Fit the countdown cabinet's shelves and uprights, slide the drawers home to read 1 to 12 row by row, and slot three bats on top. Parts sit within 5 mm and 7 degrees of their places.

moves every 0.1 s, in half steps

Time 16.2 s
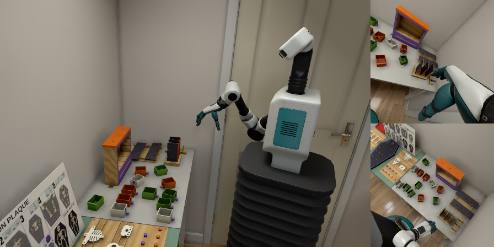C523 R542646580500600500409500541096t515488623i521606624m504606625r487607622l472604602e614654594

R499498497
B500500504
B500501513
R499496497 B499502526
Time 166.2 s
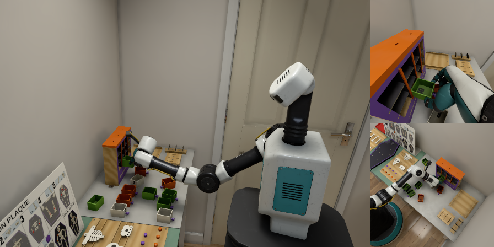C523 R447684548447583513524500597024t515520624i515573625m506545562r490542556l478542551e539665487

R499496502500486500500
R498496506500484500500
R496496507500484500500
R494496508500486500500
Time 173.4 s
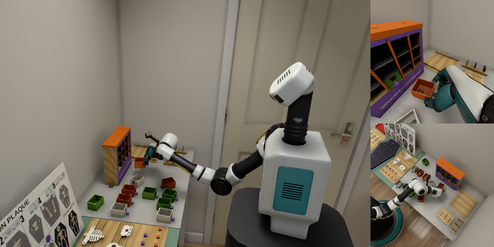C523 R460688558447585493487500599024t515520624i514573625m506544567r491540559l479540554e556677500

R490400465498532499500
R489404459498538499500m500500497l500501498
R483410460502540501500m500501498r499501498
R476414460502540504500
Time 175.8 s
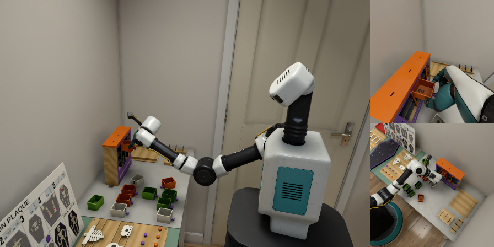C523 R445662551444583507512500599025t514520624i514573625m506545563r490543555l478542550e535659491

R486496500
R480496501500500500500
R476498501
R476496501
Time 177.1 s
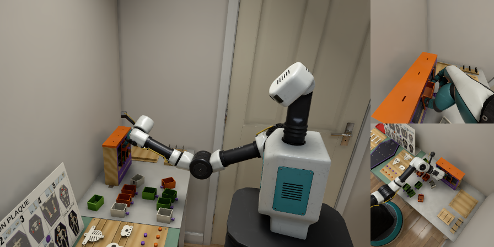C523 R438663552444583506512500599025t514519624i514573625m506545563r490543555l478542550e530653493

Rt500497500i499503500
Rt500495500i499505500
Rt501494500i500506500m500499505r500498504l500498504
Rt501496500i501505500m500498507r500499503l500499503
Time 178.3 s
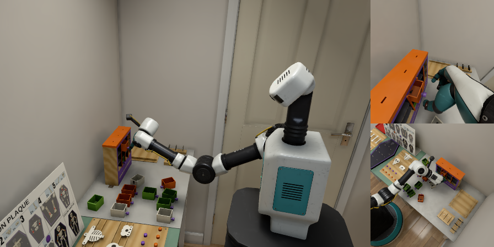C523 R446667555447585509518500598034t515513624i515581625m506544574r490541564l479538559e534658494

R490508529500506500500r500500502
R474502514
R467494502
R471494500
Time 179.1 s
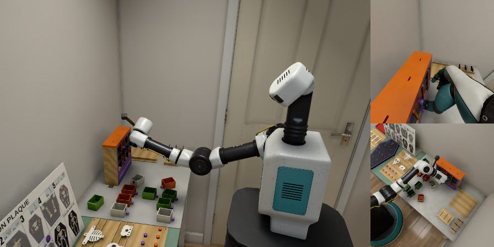C523 R440668560448585511520500598034t514513624i515581625m506544574r490541566l479539559e530650497

R502496497t502500500
hold
hold
R522498495t502500501
R548502493500502500500t501501500i500499500
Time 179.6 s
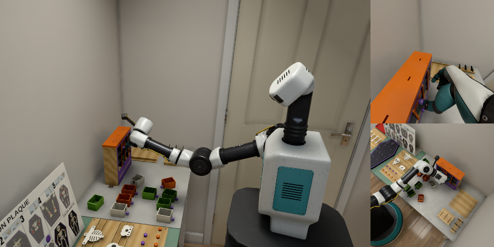C523 R441668560448585510520500598034t515513624i515581625m506544574r490541566l479539559e531652496

R575518495498506499500t500506500i500494500m500500499r500500499l500500499
R590532497498512499500t500511499i501489499m500500497r500500497l500500497
R598548500498514496500t499500500i500501500m500500501r500499500l500499500
R599554503498516496500i500504500m500500501r500500501l500500501
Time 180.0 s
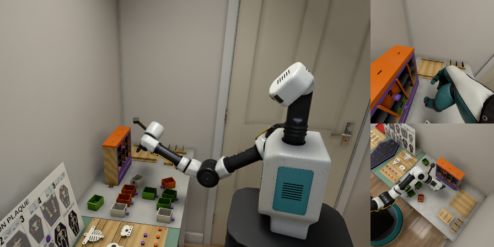C523 R457674560449585513526501597023t515521624i515573625m506544572r490540564l479539558e541666495

R598556505498516496500m500500502
R590554505499516497500t500497500
R573544503499514497500
R552530501
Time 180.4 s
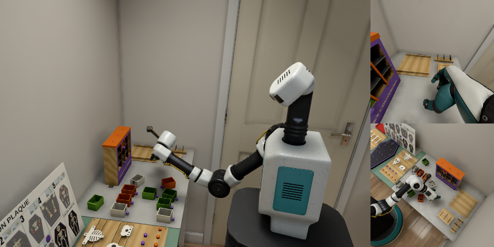C523 R475685561452586517536502593031t515515624i515579625m506544574r490541566l478539559e553677495

R527514499498504499500
R511504498500502500500
R501496498
hold
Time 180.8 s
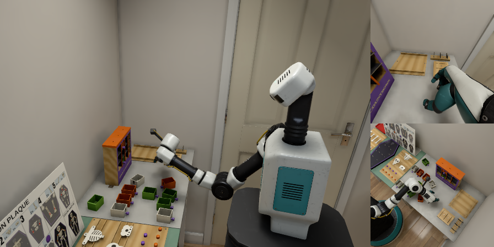C523 R478687561453586518538502593032t515515624i515579625m506544574r490541566l478539559e556679495

hold
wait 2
R501486498e501488503
R501470498e501472503
R501450498e501454503
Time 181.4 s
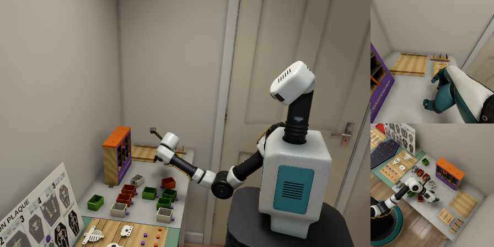C523 R478685562453586518538502593032t515515624i515579625m506544574r490541566l478539559e556677495

R502440497e499446502
R502438497e499444502
R502448497e502446501
R501454498e504448501
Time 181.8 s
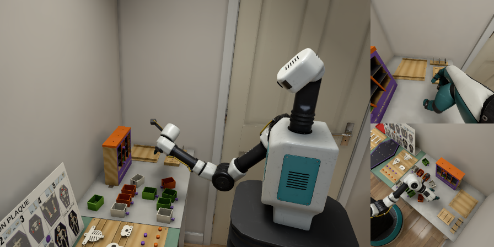C523 R478674562452586518538502593032t515515624i515579625m506544574r490541566l478539559e556667495

R501456498e504448501
R499452497e503448499
R502452497e503450499
R502458497e504452501
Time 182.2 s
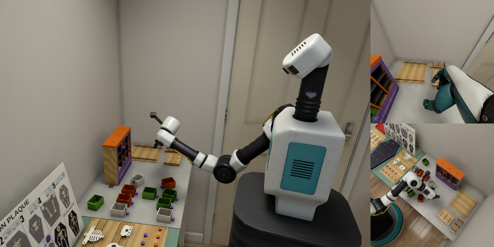C523 R478665562453586518538502593032t515515624i515579625m506544574r490541566l478539559e556657495

R502474497e507460500
hold
hold
hold
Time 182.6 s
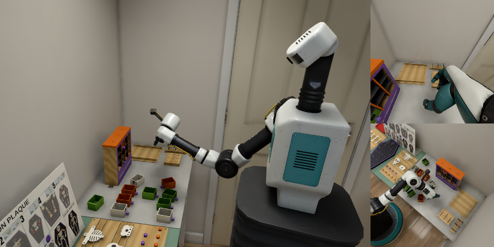C523 R478663562453586518538502593032t515515624i515579625m506544574r490541566l478539559e557651495

hold
hold
hold
B501501506
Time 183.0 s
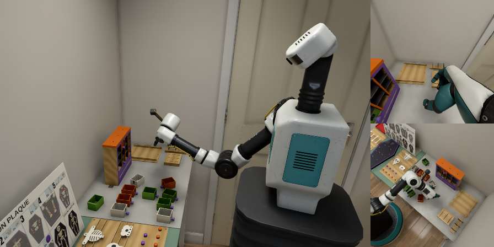C523 R478663562453586518538502593032t515515624i515579625m506544574r490541566l478539559e557652495

B502503519
B503506535
B504509549
B505512561
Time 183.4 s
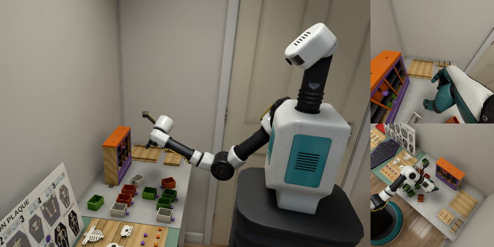C523 R466662549451586513529502596032t515515624i515579625m506544574r490541566l478539559e550652489

B506514570
B506514575
B506514575
B506513572
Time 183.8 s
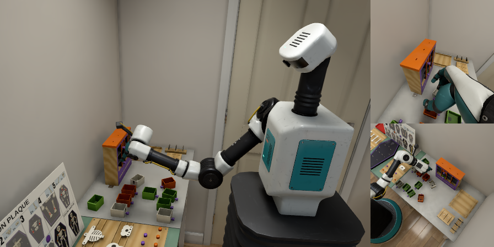C523 R441662515450586503510502600032t515515624i515579625m506544574r490541566l478539559e536652474

B506512566
B505510555
B504508541
B502505526
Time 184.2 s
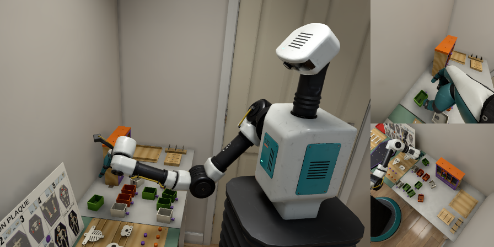C523 R426662486450586495493502600032t515515624i515579625m506544574r490541566l478539559e527652461

hold
hold
hold
hold
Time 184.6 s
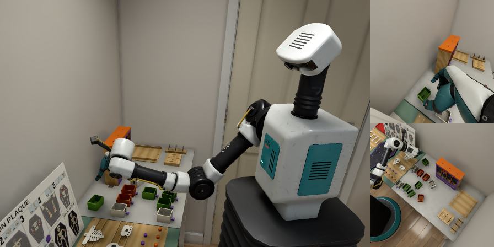C523 R425662483450586494492502600032t515515624i515579625m506544574r490541566l478539559e526652459

hold
hold
hold
hold
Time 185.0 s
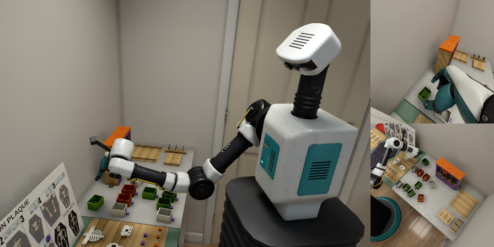C523 R425662483450586494492502600032t515515624i515579625m506544574r490541566l478539559e526652459

hold
R516514505500502500500
R532534514502506501500
R551560524502508501500
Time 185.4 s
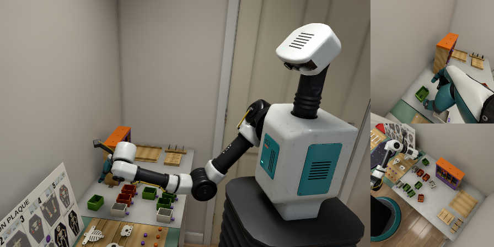C523 R429667485449586496494501600032t515515624i515579625m506544574r490541566l478539559e529654460

R563572532501510503500
R571582537501510503500
R571584537502510504500
R569584536502510504500
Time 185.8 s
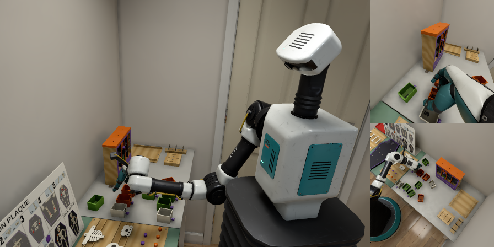C523 R442684493448585500500500600032t515515624i515579625m506544574r490541566l478539559e543662466

R566580534501508503500
R554562526501506503500
R540544519502504501500
R521522509
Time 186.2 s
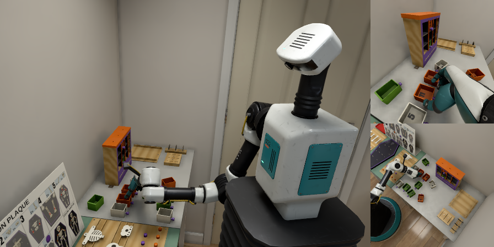C523 R451696498446584502504500600032t515515624i515579625m506544574r490541566l478539559e555666471

R508506503500502500500
hold
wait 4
R499498497
hold
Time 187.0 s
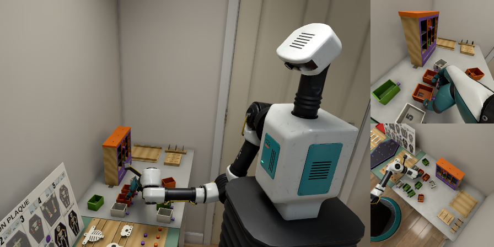C523 R452696498446584503505500600032t515515624i515579625m506544574r490541566l478539559e556666471

hold
hold
R501512498
R501530498
R501540498
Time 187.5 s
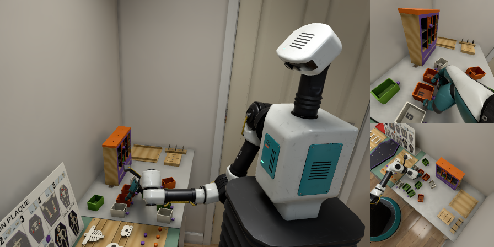C523 R451699498447584503505500600032t515515624i515579625m506544574r490541566l478539559e556666471

R501534498
R501520498
hold
hold
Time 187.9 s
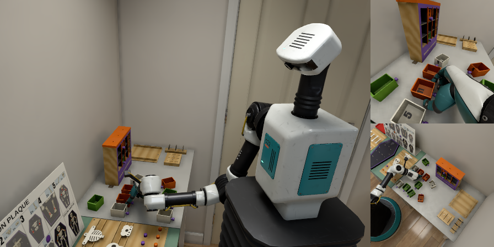C523 R451704498446584503505500600032t515515624i515579625m506544574r490541566l478539559e556666471

hold
Rt500506500i500495500
hold
Ri500495500
Rt500499500i500499500
Rt501505499i501494499m500500499r500500499
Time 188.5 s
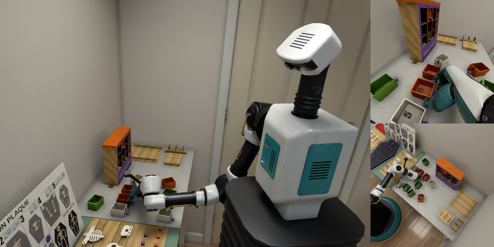C523 R451704498446584503505500600027t515518624i515576625m506544574r490541566l478539559e556666471

Rt501512498i501488498m500500497r500500497l500500497
Rt501517497i501485497l501500497
Rm500500497r500500497
R501484498t501516497i502485497m500500497r500500497l501501498
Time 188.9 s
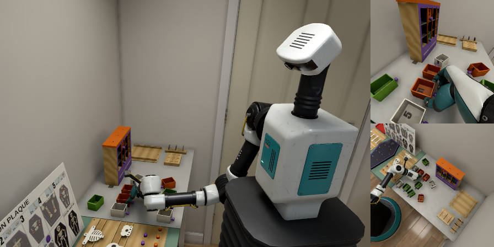C523 R451704498446584503505500600024t515520624i515574625m506544571r490540563l479539557e556666471

R501462498i502484497m500500497l501500498
R501436506m500500497r500500497l500500498
R503418517m500500497r500500497l500500498
R507426543501504498500
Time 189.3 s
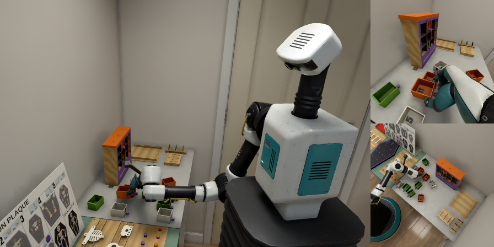C523 R452692500446584503505500600024t515520624i515574625m506544567r490540560l479540554e556666473

R511450577501506498500i502485497m500500497r500501497l500501498
R514472605501508498500
R517484616500510500500
R517486619500512500500m500501498r499501498l500501499
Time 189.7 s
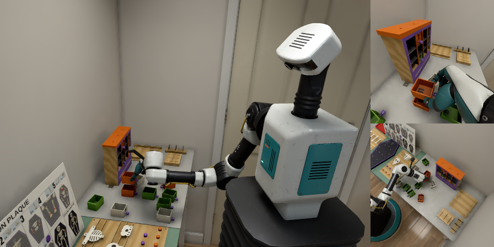C523 R454687521447585506511500599024t515520624i515574625m506544564r490541557l479541552e556662490

R518488618500512500500
R517486616500512500500
R517488616502512501500
R512488613501512503500
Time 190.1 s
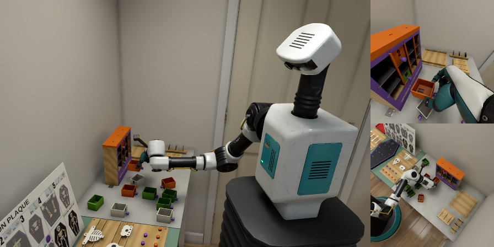C523 R456686545447584510519500598024t515520624i515574625m506545563r490542556l478542551e557654509

R507490610501514503500
R491488590501512503500
R474490557
R470494523
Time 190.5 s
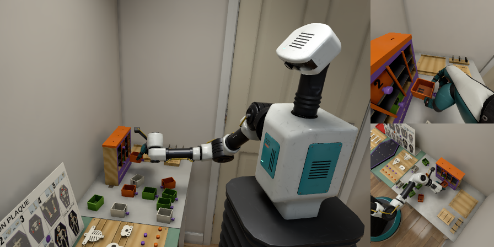C523 R454684561447584513525501597024t515520624i515574625m506545563r490542556l478542551e554647516

R482496505
hold
R501496498502502501500
hold
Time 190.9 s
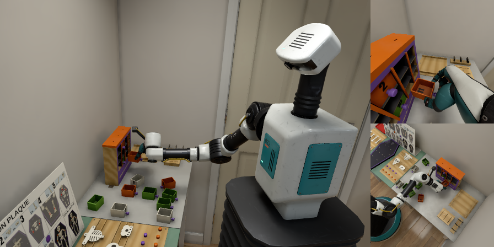C523 R452685561447584514526500597024t515520624i515574625m506545563r490542556l478542551e551647515

hold
R495494497501500503500
R491494496501498506500
R489494495
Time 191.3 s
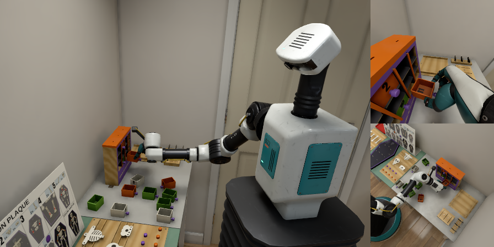C523 R451684561445582514525500597024t515520624i515574625m506545563r490542556l478542551e550648514

R491496496
R492496494
R494496494
R496496495500496500500
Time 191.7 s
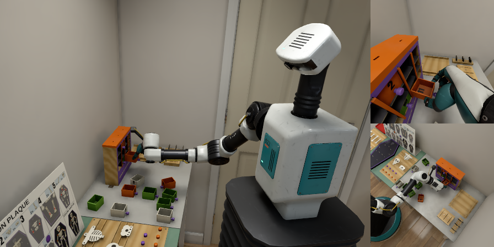C523 R449684560445582514525500597024t515520624i515574625m506545563r490542556l478542551e549648513

R497496498500492500500
R498496503500488500500
R496496507500484500500
R494496508502484501500
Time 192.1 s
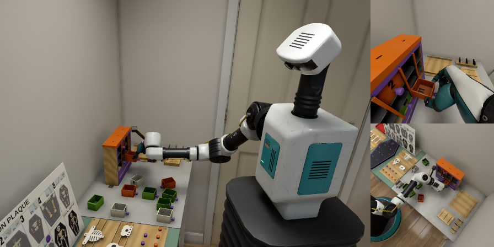C523 R448684562444582509517500599024t515521624i515574625m506545563r490542556l478542551e550647515

R493496507502486501500
R492496504500492500500
R489496502
R483496501
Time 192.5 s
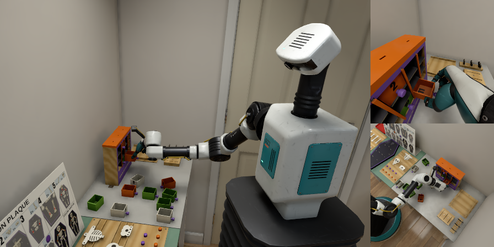C523 R446684563444582507512500599024t515520624i515574625m506545563r490542556l478542551e550646516

R478498500
R476498501
R476496501t500515497i502484497r500501500l500500499
R478494500
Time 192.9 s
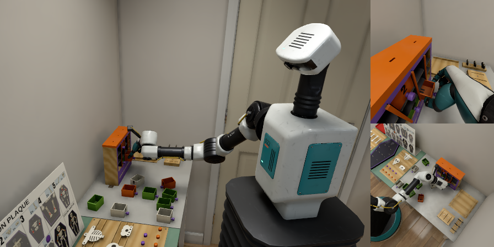C523 R441684563444582507512500599024t515521624i515574625m506545563r490542556l478542551e544646512

R484496499
R489496498
hold
hold
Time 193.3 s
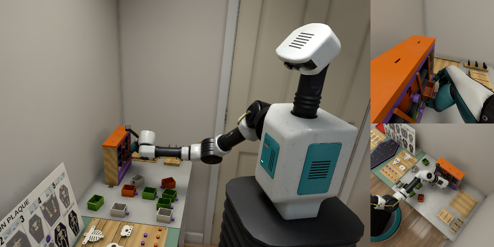C523 R439684564444582507512500599024t514521624i515574625m506545563r490543556l478542551e541646511

hold
Rt501507499i501492499
Rt501500500i500499500
Rt500498500i500502500
Rt500496500i500504500
Rt500493500i500505500m500499503r500499502l500499501
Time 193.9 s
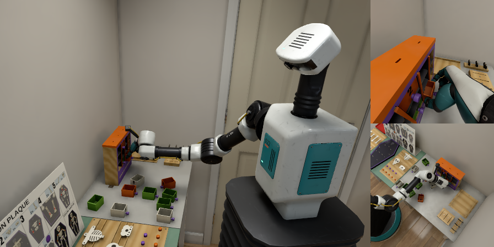C523 R439684563444582507512500599027t514519624i514578625m506545563r490543556l478542551e541646510

Rm500500506r500499504l501498505
Rt501496500i501502500m500500506l501499504
Ri501500500m500500506r500499506l501498504
R512500501i500499500m500499505r500499505l500499504
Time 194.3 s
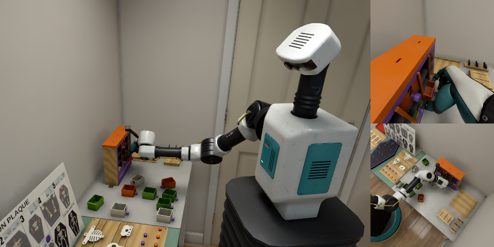C523 R439684563444582507512500599034t515513624i515581625m506544569r490541561l478540555e541646510

R526506500501502496500m500499504r500499505
R539512507500506493500m500500503l500501503
R545514515500508493500l501500502
R540516526499510494500
